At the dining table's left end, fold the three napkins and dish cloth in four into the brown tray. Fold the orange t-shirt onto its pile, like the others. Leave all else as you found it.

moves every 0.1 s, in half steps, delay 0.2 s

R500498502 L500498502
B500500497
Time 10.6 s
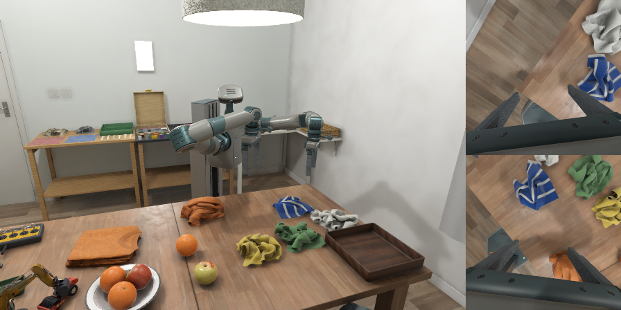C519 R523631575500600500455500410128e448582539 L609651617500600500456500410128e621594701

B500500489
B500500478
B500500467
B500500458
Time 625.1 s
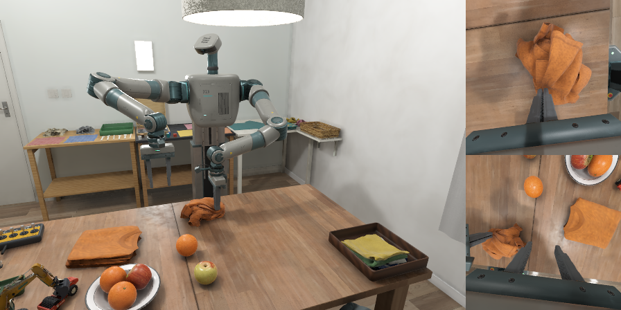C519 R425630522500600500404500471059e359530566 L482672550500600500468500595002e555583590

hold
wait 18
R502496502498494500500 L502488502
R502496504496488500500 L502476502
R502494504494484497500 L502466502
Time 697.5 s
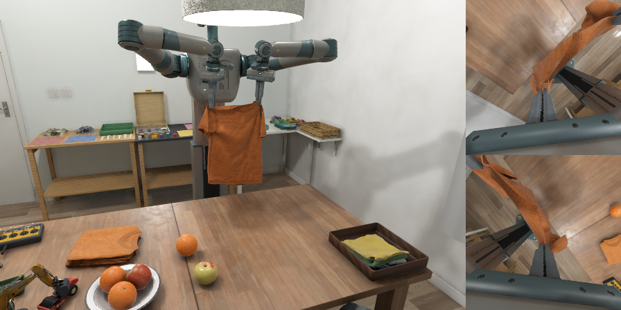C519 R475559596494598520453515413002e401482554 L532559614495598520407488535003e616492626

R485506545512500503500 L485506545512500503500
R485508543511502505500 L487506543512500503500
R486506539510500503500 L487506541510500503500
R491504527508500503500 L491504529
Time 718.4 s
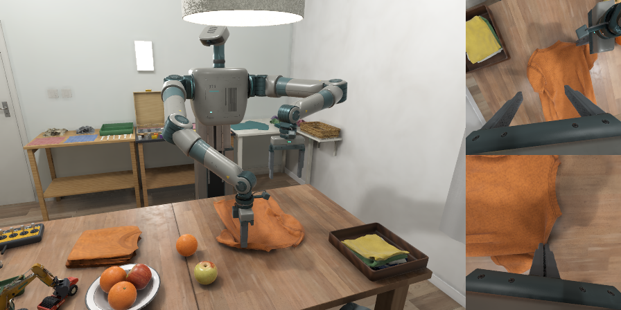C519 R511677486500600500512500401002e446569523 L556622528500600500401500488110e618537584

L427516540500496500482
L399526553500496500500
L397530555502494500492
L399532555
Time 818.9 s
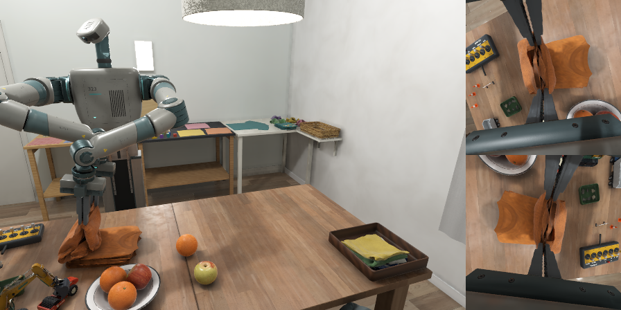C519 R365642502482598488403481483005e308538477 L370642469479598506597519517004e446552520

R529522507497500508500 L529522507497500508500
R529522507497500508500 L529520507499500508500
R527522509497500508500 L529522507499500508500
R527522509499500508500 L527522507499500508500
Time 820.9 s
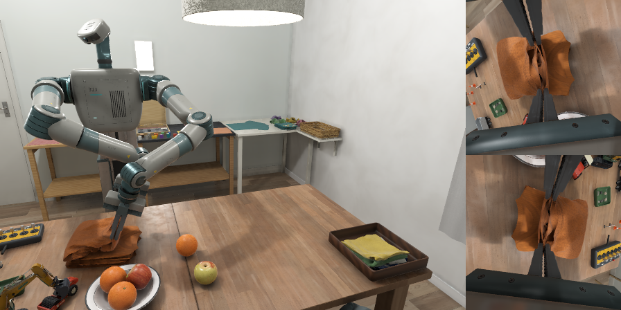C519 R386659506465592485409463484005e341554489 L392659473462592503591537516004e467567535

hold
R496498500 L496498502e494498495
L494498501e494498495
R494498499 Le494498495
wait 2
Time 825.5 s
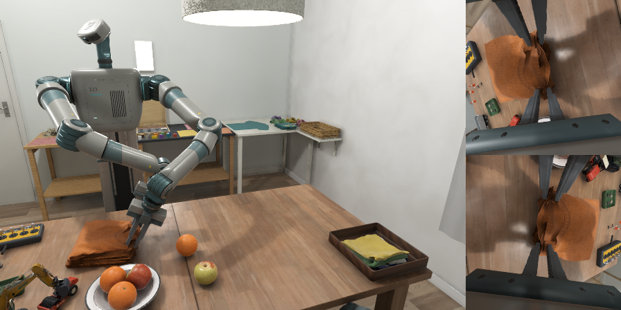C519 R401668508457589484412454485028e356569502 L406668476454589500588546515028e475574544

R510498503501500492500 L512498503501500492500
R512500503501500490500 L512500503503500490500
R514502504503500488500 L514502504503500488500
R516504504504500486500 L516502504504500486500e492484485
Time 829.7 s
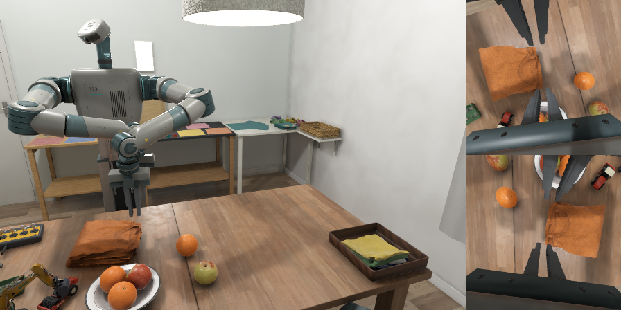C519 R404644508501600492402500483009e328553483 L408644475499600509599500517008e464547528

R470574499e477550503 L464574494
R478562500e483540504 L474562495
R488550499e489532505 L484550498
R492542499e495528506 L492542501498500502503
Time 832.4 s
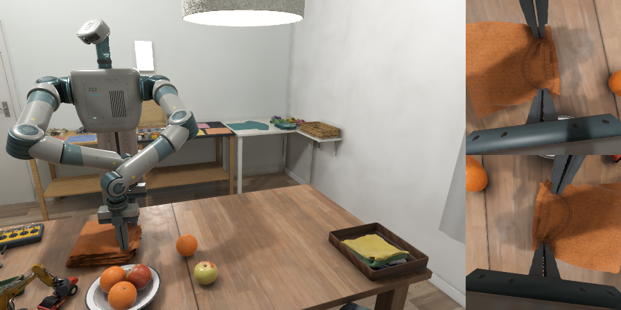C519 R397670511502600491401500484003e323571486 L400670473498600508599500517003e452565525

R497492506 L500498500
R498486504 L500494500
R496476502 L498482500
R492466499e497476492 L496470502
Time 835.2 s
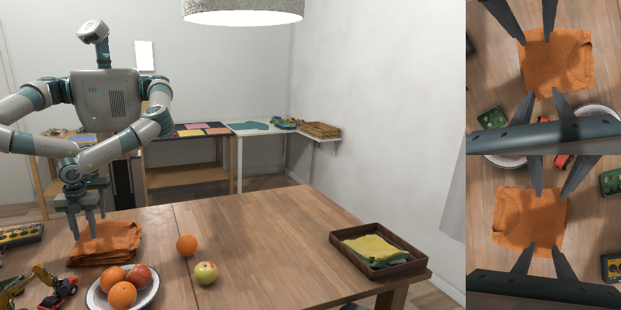C519 R363656503502600492401501484045e290557478 L369656469498600509599500517045e430558516

hold
R500500504
R500504504 L502502504
R500508504 L502508504
R502510502 L502512504
R502512502 L500512502
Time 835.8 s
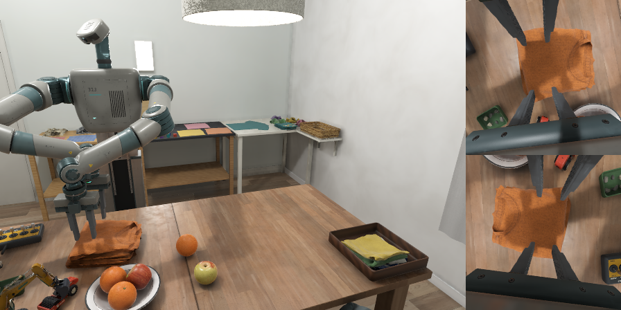C519 R363657503502600492401501484045e290558478 L369656469498600509599500517045e430559516

R502512500 L500512502
R500512502 L502512502
R500512502498500502500 L502512504
R500512502 L502512504
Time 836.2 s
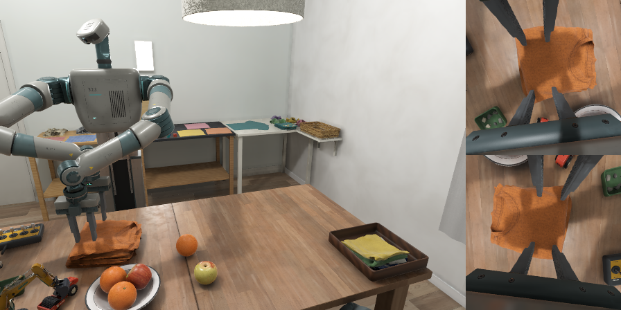C519 R363660503502600492401501483045e290560478 L369659469498600509599500517045e430561516

R502512502 L500512504
R500512502500498500500 L500512502500498500500
R500512504 L500512502
R500512502 L502512502
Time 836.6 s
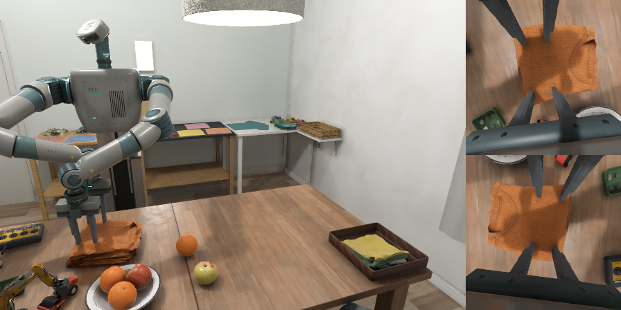C519 R363662503501600491401500483045e291561479 L369661469498600509599500517045e429562517

R502512502 L502512504
R502512502 L502512502
R502512502 L500512502
R500512502 L500512502
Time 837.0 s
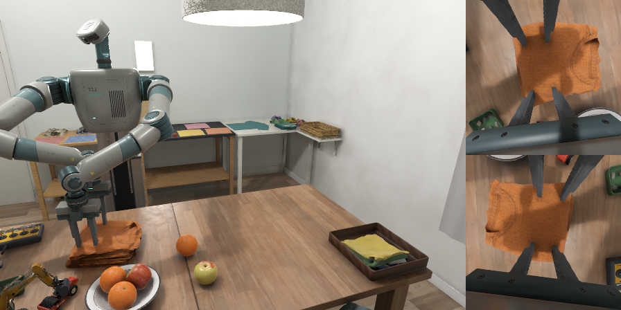C519 R363664503502600491402500483045e291563479 L369664469498600509598500518045e428564517

R500512502 L500512502
R500512502 L500512502
R502512502 L500512502
R502512502 L500512504
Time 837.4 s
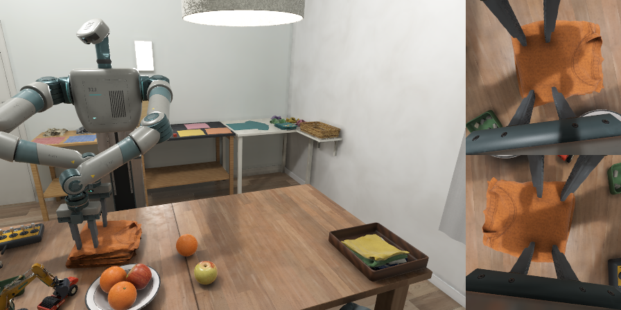C519 R363667503502600491402500483045e291565479 L369666469498600509598500518045e428566517

R502512502 L502510504
R500510502e506502501 L502510502
R500510502 L502508502
R500508502 L502508502
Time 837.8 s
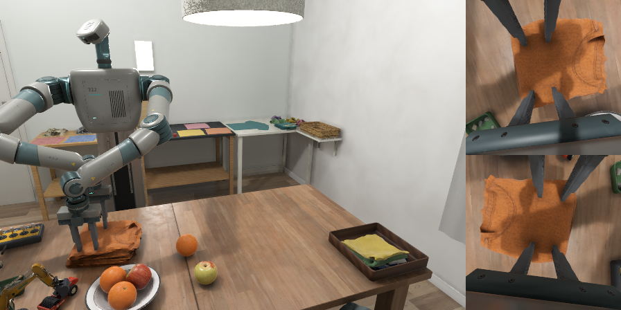C519 R363669503502600491402500483045e291566480 L369669469498600509598500518045e427567518

hold
R502498502 L502496502
hold
hold
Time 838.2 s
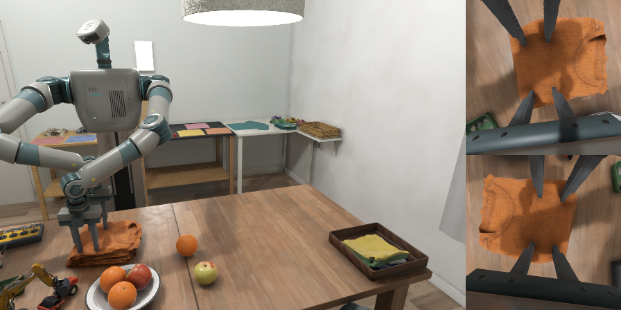C519 R363669503502600491402500483045e292566480 L369669469498600509598500518045e427568518

R500500502
hold
hold
hold
hold
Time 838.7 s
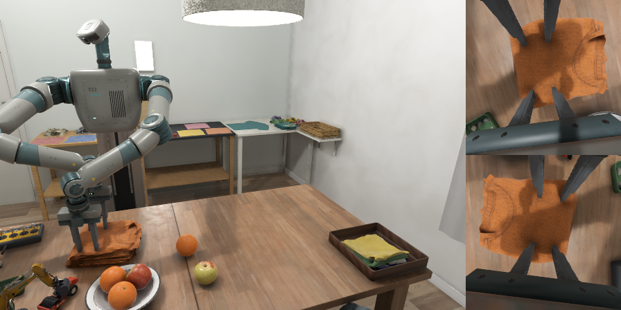C519 R363669503502600491402500483045e292565480 L369669469498600509598500518045e427568518

R500492502 L502490500
R500480504 L502480500
R502470502 L502468500
R502462502 L500460502
R502456502 L500454504
R500450504500500500516 L502450504500502500517
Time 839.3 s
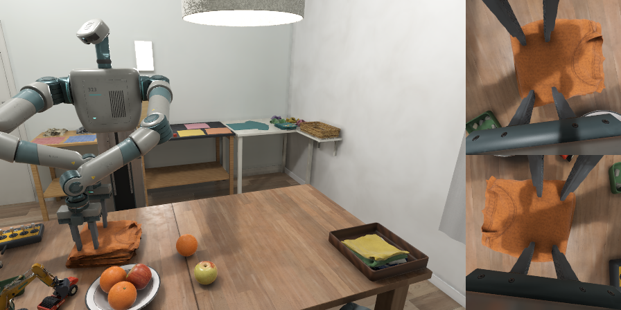C519 R364665502502600491402500483045e291563479 L369665469498600509598500518045e428565517

R502446504 L504444504
R503440506500502500517e503458492 L506440505500500500529
R509434511 L509434505e519456496
R514428516500500500516 L515428510500500500517
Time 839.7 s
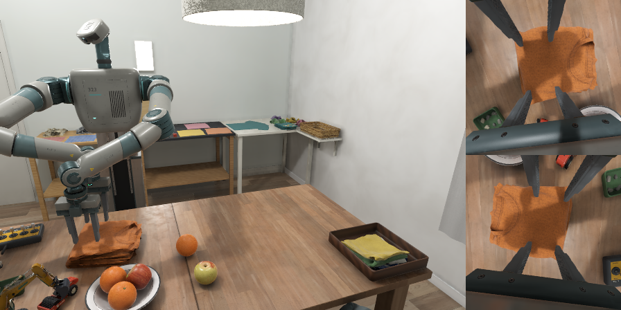C519 R364657503502600491402500483075e290557478 L369657469498600509599500517075e431560517

R518422520 L521420512
R521414525500500502517 L524414515500500500516
R527406527 L528406515
R531402530500500502517 L532400518500500500517e543440509
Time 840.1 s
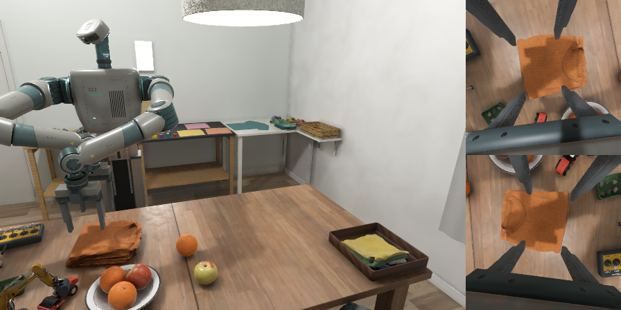C519 R366644505502600491401501483108e293549476 L372644470498600508599500517109e437550517

R531396532e538430498 L536394520e543432511
R530396534 L534396520
R521424525 L524424515
hold
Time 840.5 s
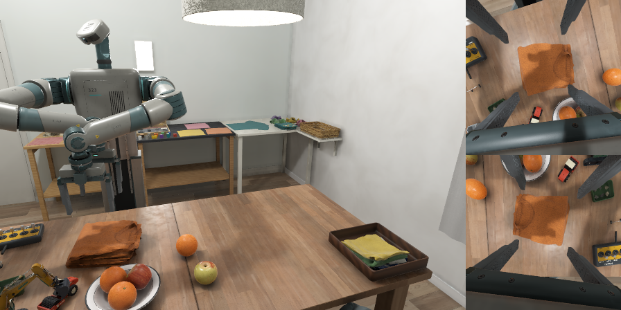C519 R372624510501600491401500483128e300537476 L379624473498600508599500517128e446538519

L504488502
L500498500
hold
hold
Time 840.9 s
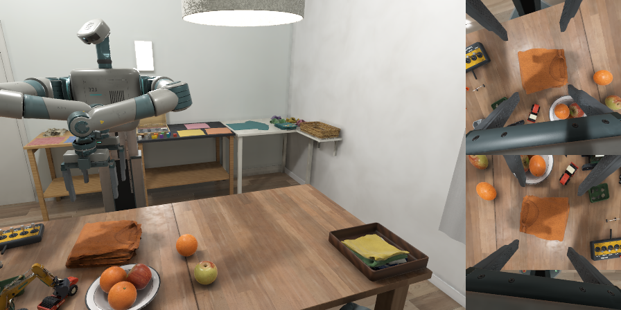C519 R373620512501600491401499483128e302534476 L380620474498600508599500517128e448536519

hold
hold
hold
hold
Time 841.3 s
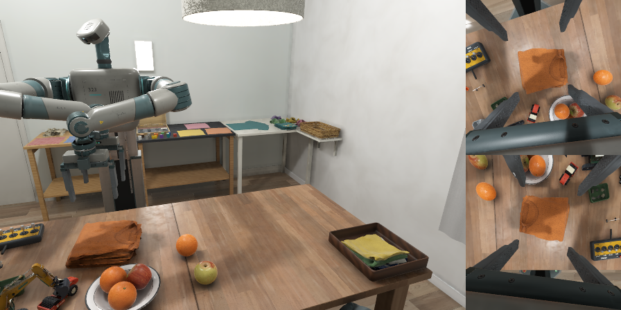C519 R373620512501600491401500483128e302534476 L380620474498600508599500517128e448536519

hold
hold
hold
hold
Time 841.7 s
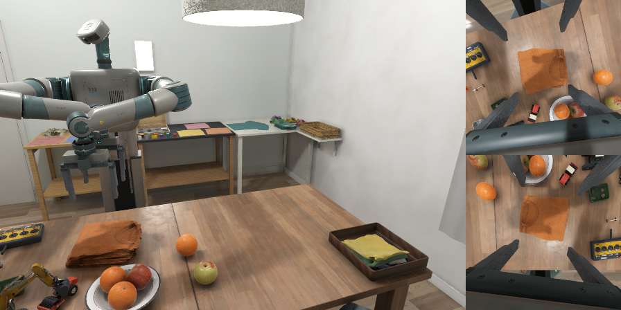C519 R373620512501600491401500483128e302534476 L380620474498600508599500517128e448536519

hold
hold
hold
hold
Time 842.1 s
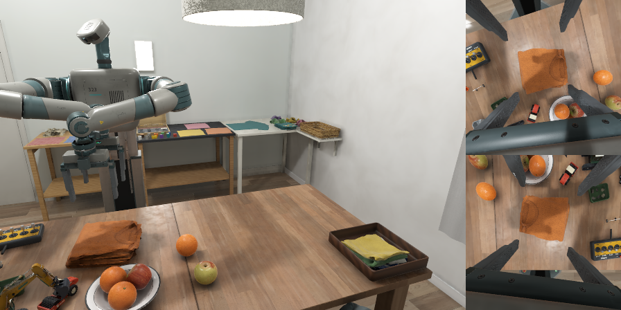C519 R373620512501600491401500483128e302534476 L380620474498600508599500517128e448536519

done
